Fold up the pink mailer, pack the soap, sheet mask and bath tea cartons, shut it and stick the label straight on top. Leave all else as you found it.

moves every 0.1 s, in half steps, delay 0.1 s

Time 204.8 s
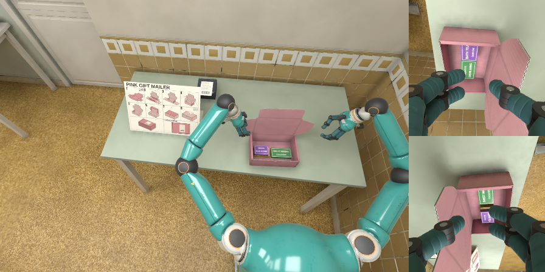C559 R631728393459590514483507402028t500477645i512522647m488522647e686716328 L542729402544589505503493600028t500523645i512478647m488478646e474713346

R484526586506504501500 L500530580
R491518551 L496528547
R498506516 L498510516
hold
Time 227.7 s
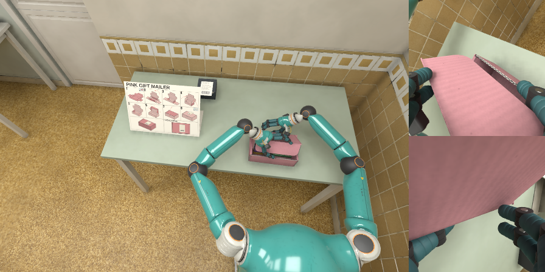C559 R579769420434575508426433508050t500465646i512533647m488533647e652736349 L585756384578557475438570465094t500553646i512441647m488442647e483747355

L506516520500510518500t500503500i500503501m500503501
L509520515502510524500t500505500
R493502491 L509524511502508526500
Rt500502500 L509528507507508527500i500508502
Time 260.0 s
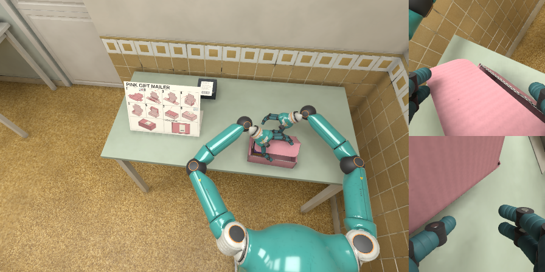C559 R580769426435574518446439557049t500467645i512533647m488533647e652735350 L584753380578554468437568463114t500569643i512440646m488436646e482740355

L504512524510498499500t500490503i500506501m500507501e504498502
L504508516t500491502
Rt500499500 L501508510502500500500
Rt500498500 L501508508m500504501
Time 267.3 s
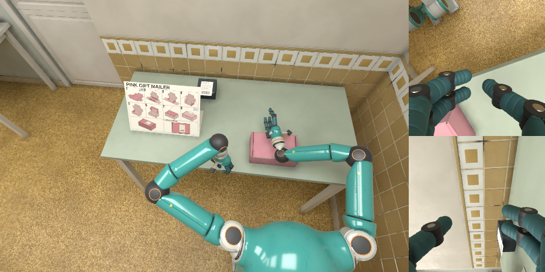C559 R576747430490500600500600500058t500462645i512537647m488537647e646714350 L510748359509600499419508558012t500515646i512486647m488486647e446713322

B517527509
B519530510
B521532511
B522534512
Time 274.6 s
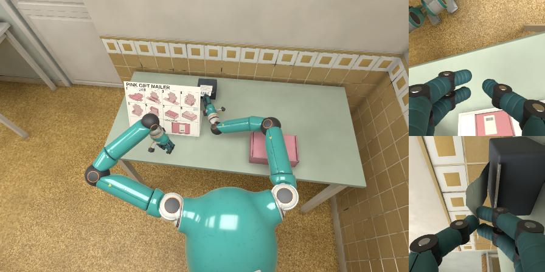C559 R495763479477500597500600500000t500494645i512507646m488507646e570728399 L444748386509600500412508546012t500515646i512486647m488486647e384714341

Re500498500
R502502500
hold
R504498496
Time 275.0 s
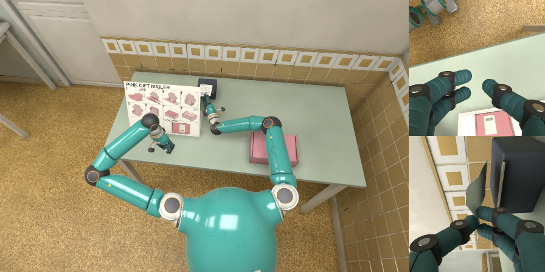C559 R495762478477500597500600500000t500494645i512507646m488507646e571726399 L444748386509600500412508546012t500515646i512486647m488486647e384713341

R527486483496494500500
R554468467490486500500
R578454452488478499500
R591448442486474499500e639432451
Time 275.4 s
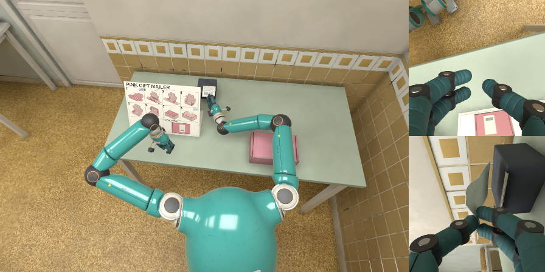C559 R503757473470505595500600495000t500494645i512507646m488507646e580721397 L444748386509600500412508546012t500515646i512486647m488486647e384713341

R595444440484474501500
R593444440484474501500
R583452448486478499500
R564462459490482500500
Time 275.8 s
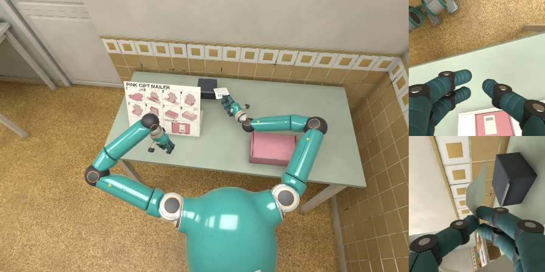C559 R524746460453515587502599485000t500494645i512507646m488507646e611709383 L444748386509600500412508546012t500515646i512486647m488486647e384713341

R535480478494488500500
R510494494
hold
hold
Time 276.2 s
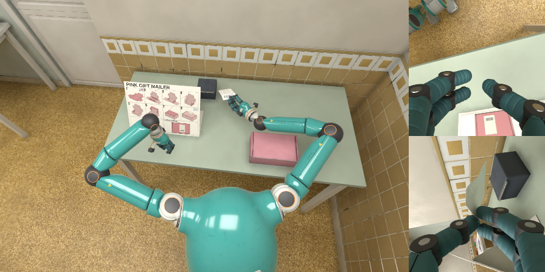C559 R530742456447518583504598481000t500494645i512507646m488507646e623706373 L444748386509600500412508546012t500515646i512486647m488486647e384713341

B499500499
Ri500492496m500494498 B492499493
B480497482
B467495469
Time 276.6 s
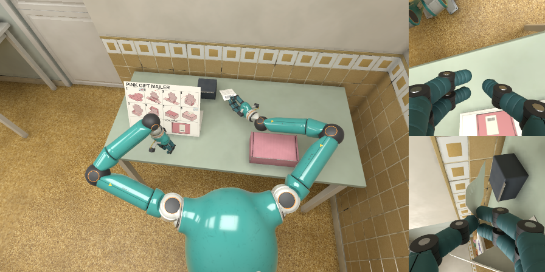C559 R532742454448518584504598481000t500494645i512507646m488507646e623706371 L446749386509600500412508548012t500515646i512486647m488486647e385713341

B455495458
B446494450
B442494445
B441494444
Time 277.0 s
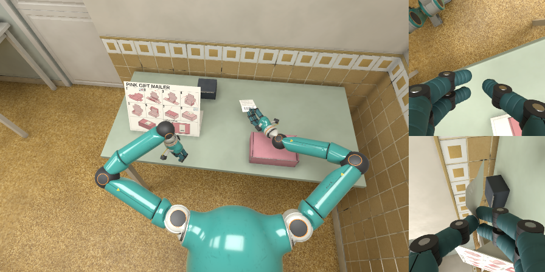C559 R558742429460518590501598481000t500494645i512507646m488507646e635706339 L463748373509600499420508559012t500515646i512486647m488486647e395713338

B443495446
B448495451
B457495459
B469496470
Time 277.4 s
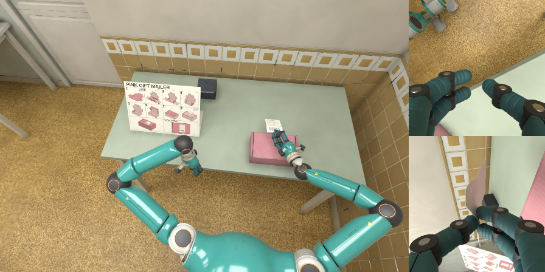C559 R582741395475518595498598481000t500494645i512507646m488507646e645706293 L480748355509600498430508571012t500515646i512486647m488486647e407713332

R502504506 B483498483
hold
hold
hold
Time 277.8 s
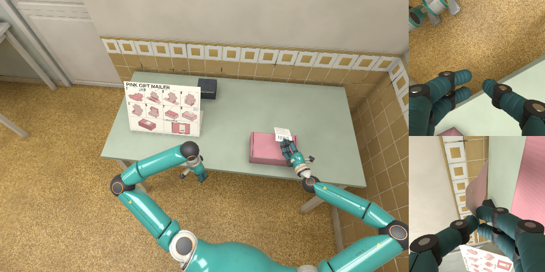C559 R588742386479518596497598481000t500494645i512507646m488507646e647706276 L484748351509600497433508574012t500515646i512486647m488486647e412713329

hold
hold
hold
hold
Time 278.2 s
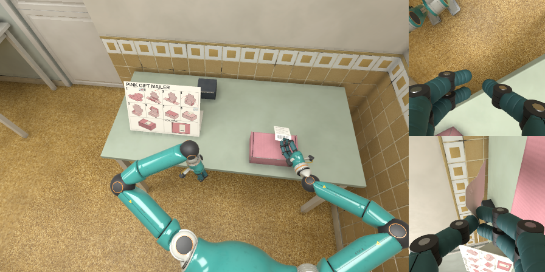C559 R588742387479518596497598481000t500494645i512507646m488507646e647706277 L484748351509600497433508574012t500515646i512486647m488486647e412713330

R496542499 L523500514503502495500
R493576498 L547498529508506491500
R496558499 L566500544511508488500
R497518499 L577500551512508486500
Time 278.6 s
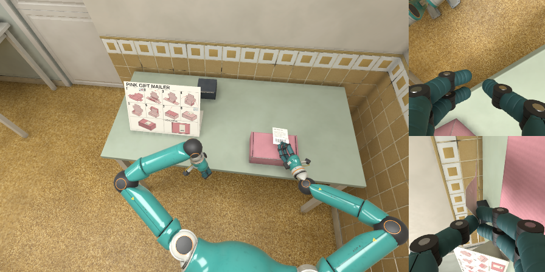C559 R587752387479518596497598481000t500494645i512507646m488507646e647711280 L491748356513599501436508576012t500515646i512486647m488486647e415714333

R497502499500498500500 L587498554514510483500
L595496560517510480500e555506541
R502500499 L605498567518512477500e561504539
L611498572518512477500
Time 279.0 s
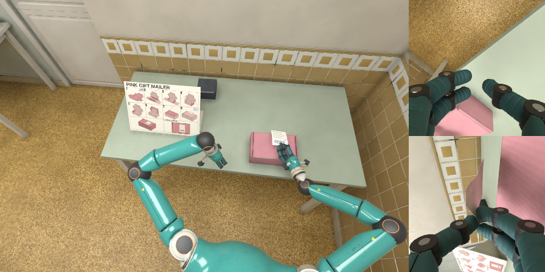C559 R587753386478518596497598481000t500494645i512507646m488507646e647713281 L511748369526596509443508582012t500515646i512486647m488486647e426715342

L613498573520512477500
L613498573519514475500
L613498573519514475500
L612498574520512477500e573516525
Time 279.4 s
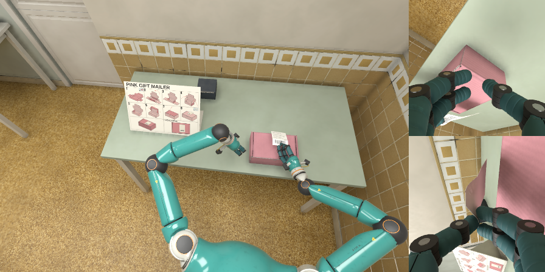C559 R587753386478518596497598481000t500494645i512507646m488507646e647713280 L536747385544588518453506588012t500515646i512486647m488486647e442719351

L606498569520512477500
L600496565518510477500
L591498561515510481500
L583498556515508483500
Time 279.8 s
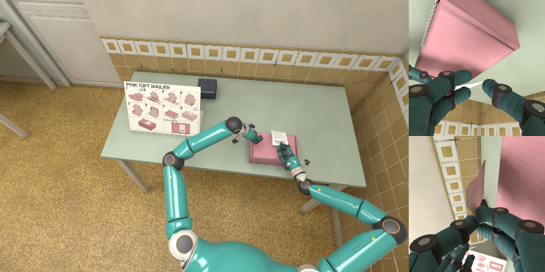C559 R587753386478518596497598481000t500494645i512507646m488507646e647712281 L560747400558578524461501592012t500515646i512486647m488486647e458723356

L569500545514506485500
L553500536511506488500
L529498520506504492500
hold
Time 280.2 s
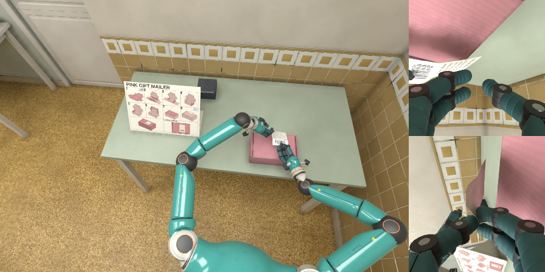C559 R587753386478518596497598481000t500494645i512507646m488507646e647712281 L573747409566570526466497594012t500515646i512486647m488486647e472727358

hold
hold
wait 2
R501500502 L501500502
L501498502
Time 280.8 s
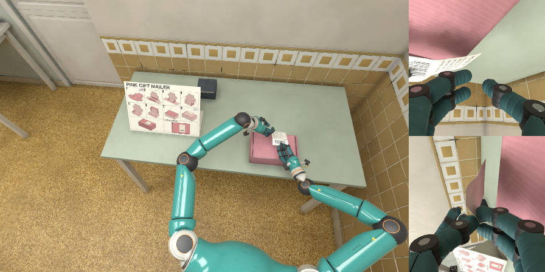C559 R587753386478518596497598481000t500494645i512507646m488507646e647712281 L574746410567569527466496594012t500515646i512486647m488486647e473727358

hold
Rt500510495i500493497
L500500500
hold
R500504500 L508502499
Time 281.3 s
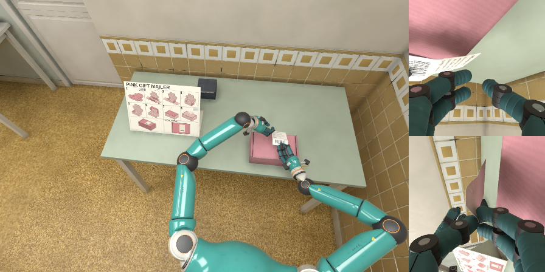C559 R587753387478518596497598481000t500494645i512507646m488507646e647712281 L574746410567569527466496594012t500515646i512486647m488486647e473727358

R499512498 L525504498
R499518498 L539508496e532492496
R499524496500498500500 L549510495
R499522496 L549512495
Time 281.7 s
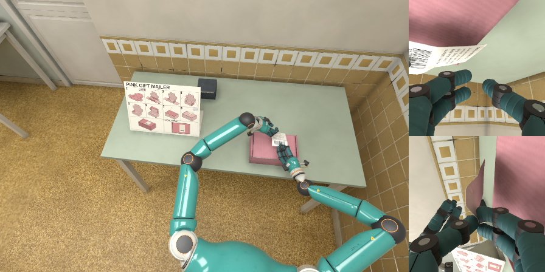C559 R587755386478518596497598481000t500494645i512507646m488507646e648714281 L579747410567569527467496594012t500515646i512486647m488486647e478727357

R501518496501498502500 L544512494
R499516498 L530520497
R500508500500498500500 L516528499
R500504500 L504538501
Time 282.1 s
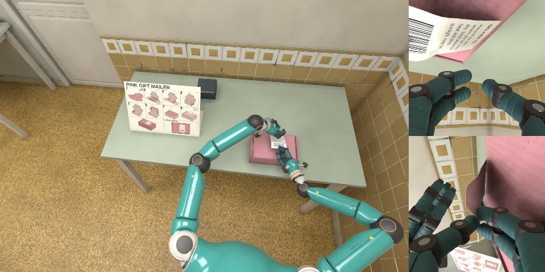C559 R587759386477518596497598481000t500494645i512507646m488507646e648717281 L588751409567569526467496594012t500515646i512486647m488486647e486728356

L500546500
R500500500 L500546500
R501500502 L500540500
R500500506 L500530500
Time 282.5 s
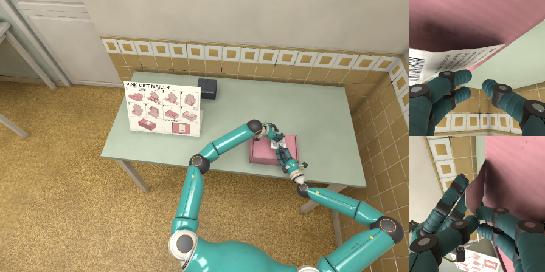C559 R587760386476518595497598481000t500494645i512507646m488507646e649718281 L589761409567569527466496594012t500515646i512486647m488486647e486733356

R500500506 L500526500
R501498504 L500518500
R501498502
R501498502
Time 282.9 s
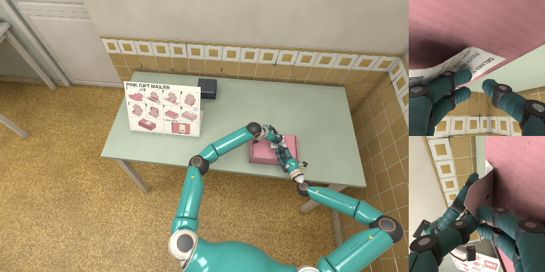C559 R587760387476518595497598481000t500494645i512508646m488507646e648718282 L589765409567569527467497594012t500515646i512486646m488486647e485736357

hold
hold
L500504500
L500508500
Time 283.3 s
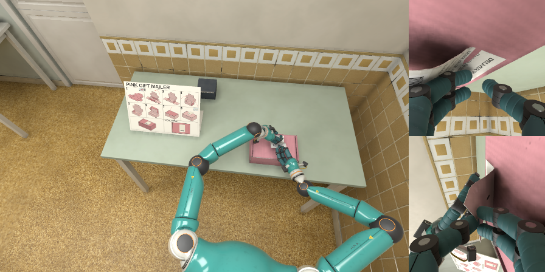C559 R587760387476518595497598481000t500494645i512508646m488507646e648718282 L589765409567569526466497594012t500515646i512486646m488486647e485736357

L500512500
L500514500i500498501
L498516501
L499518503
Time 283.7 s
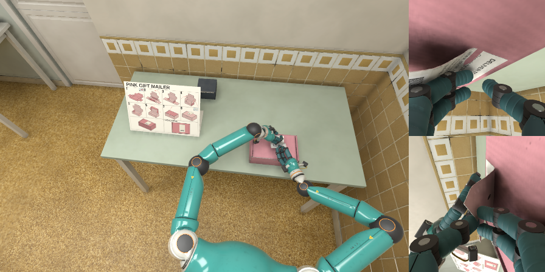C559 R587760387476518595497598481000t500494645i512508646m488507646e648718282 L589765408568568526467497594011t500515646i512488646m488486647e485737357

L499520503
Li500496502
hold
Li500495503
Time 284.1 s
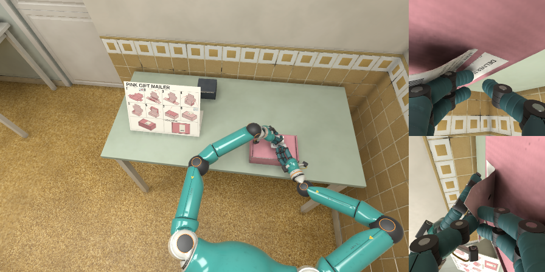C559 R587760387476518596497598481000t500494645i512509646m488507646e648718282 L589766408568568526467497594011t500515646i512488645m488486647e485737357

hold
Li500494503
hold
Rt500505498i500495499m500497499 L499520503i500493503
Rt500501500i500499500m500499500
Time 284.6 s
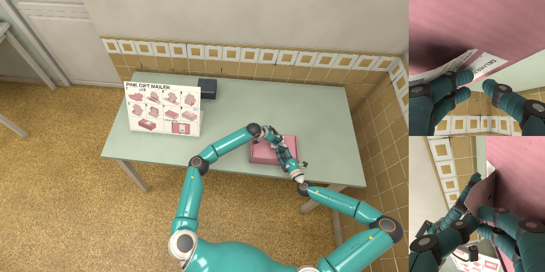C559 R587760387476518596497598481000t500494645i512509646m488507646e648718282 L589766408568568526467497594011t500515646i512488646m488486647e485737357

R501498502t500499500i500501500m500502500 Li500492504
R499498503t500497500i500503500m500503500
R499498503t500496500i500504500m500505500e498490501 Li500491504
R501496502t500491500i500508500m500509500
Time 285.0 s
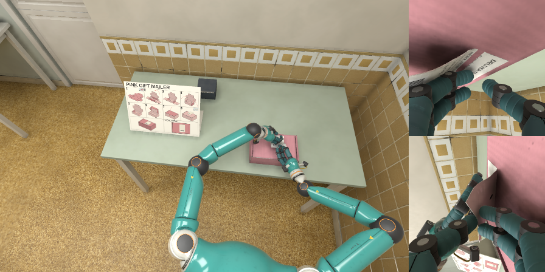C559 R587759387476518596497598481000t500493645i512511647m488508646e648718282 L589766408568568526467497594011t500515646i512488646m488486647e485737357

R498496492t500491500i500508500m500510500 Li500490504
R495496472i500507499m500509500
R503488457i500504499m500506500 L499522503
R519478448m500501499 Li500491503
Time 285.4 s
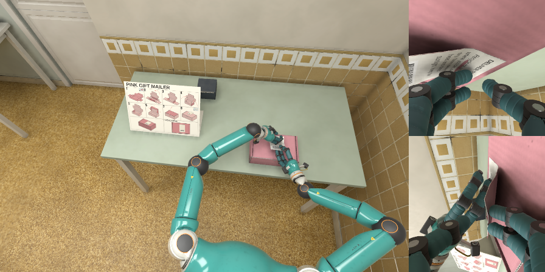C559 R587758383476518596497598481022t500483645i512524648m488521647e649716280 L589765408568568526467497594013t500515646i512485647m488486647e484737357

R548472445i500495498m500497499
R583468444i500491497m500495499 L500522506i500498501
R580474456i500487496m500496500 Li500503501
R542490480i500491497 Li500504501
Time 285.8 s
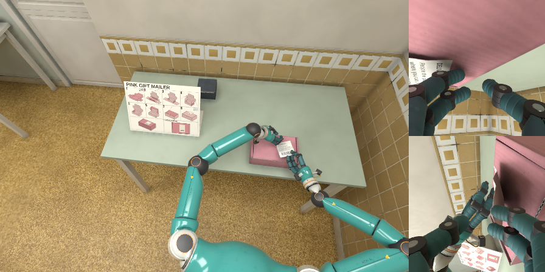C559 R600751372477517596497598482021t500482645i512522646m488519646e655715263 L589765408568568526467498594016t500515646i512478648m488486647e484737357

R510500499i500494499 Li500504500
Li500504500
L498522507i500506499
Ri500500501 Li500507499
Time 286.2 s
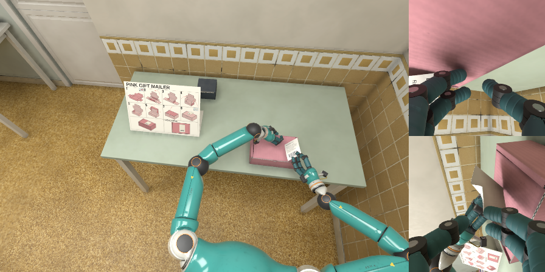C559 R602751370476518595497598481017t500482645i512516645m488517646e657715257 L589765408569568526467498594015t500515646i512480648m488486647e485737357

R501502504i500501501 Li500507499
R502504508i500502501 Li500508499
Ri500502501 L497522509i500509498
Ri500502501 Li500510498
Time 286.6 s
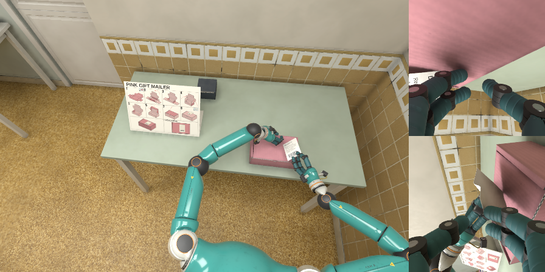C559 R602751370476518596497598481017t500482645i512516646m488517647e657715257 L589765407569568526467498594015t500515646i512481648m488486647e485737357

Ri500502501
Ri500502501 Li500511498
Li500512497
hold
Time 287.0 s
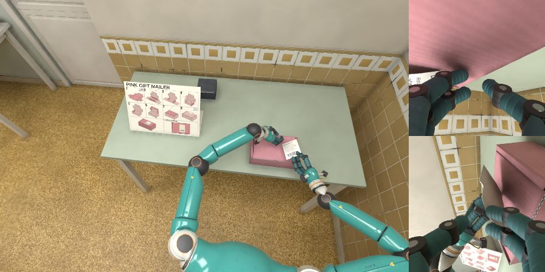C559 R602751370476518596497598481018t500482645i512519647m488517647e657715257 L589765407569568526467498594014t500515646i512482648m488486647e485737357

Ri500501500 Li500510497
hold
L496514508
L498502507
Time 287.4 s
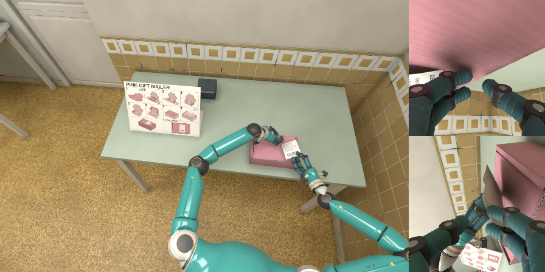C559 R603751370476518596497598481019t500482645i512519647m488517647e657715257 L589766407568568526467497594012t500515646i512487646m488486647e485737357

R499500503 L499486504501500502500
R499498503501502502500 L503468497501502502500i500502500
R498496501500504506500 L502460493i500495502
R497494503500508513500i500500499 L498468494i500493502
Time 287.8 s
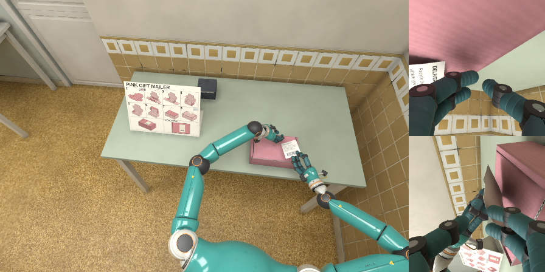C559 R602751371477517596496598481019t500482645i512520647m488517647e657715258 L589761408567569526467497595008t500515646i512493645m488486647e486735357

R492494507499510517500 L488472495
R488496510499510517500i500499499 L478474497i500496501
R485500513499510517500 L472478498
R480502517499510517500e489492537 L474482498i500499500
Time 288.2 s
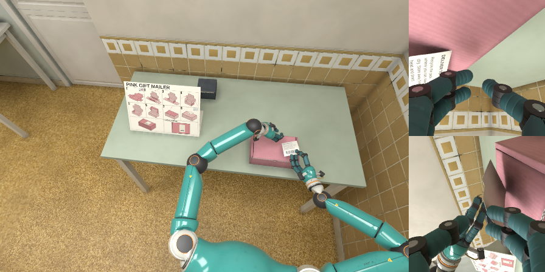C559 R601749373482515597482597481019t500482645i512519646m488517647e656715260 L586755407567569526467497594012t500515646i512487647m488486647e483732357

R475504521499510517500 L481488500
R472504524499510517500
R472504526499510517500i500500501
R472504526501510516500
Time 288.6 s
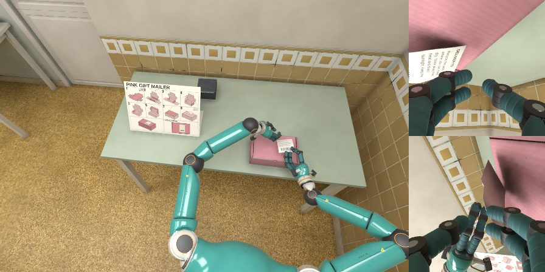C559 R595750377487514598468593482019t500482645i512519646m488517647e653715270 L583753406567569526467497594012t500515646i512486647m488486647e479731357

R473504521500510515500
R478504517499508511500
R487502511500504506500i500499500
hold
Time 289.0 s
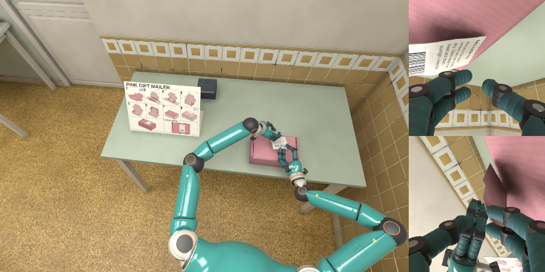C559 R590751382492513599458590485019t500482645i512519647m488517647e649716280 L583753406567569526467497594012t500515646i512486647m488486647e480731357

R498500501
hold
hold
hold
hold
